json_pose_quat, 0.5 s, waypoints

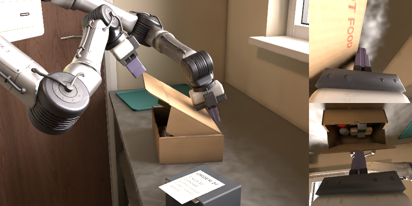R 371 160 237, 48 31 -82, -54 84 0, 0. L 584 245 83, 31 12 -94, 88 34 34, 0. Base. Camera 704 -791 466, -27 91 -31, 96 28 -2
{"right": {"position": [0.371, 0.160, 0.237], "rotation": [0.289, -0.271, 0.914, 0.085], "gripper": 0.000}, "left": {"position": [0.584, 0.245, 0.083], "rotation": [0.097, 0.557, 0.813, 0.141], "gripper": 0.000}, "base": [0.000, 0.000, 0.000]}

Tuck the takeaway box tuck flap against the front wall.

{"right": {"position": [0.366, 0.160, 0.198], "rotation": [0.363, -0.262, 0.888, 0.106]}, "left": {"position": [0.584, 0.245, 0.082], "rotation": [0.098, 0.557, 0.812, 0.142]}}
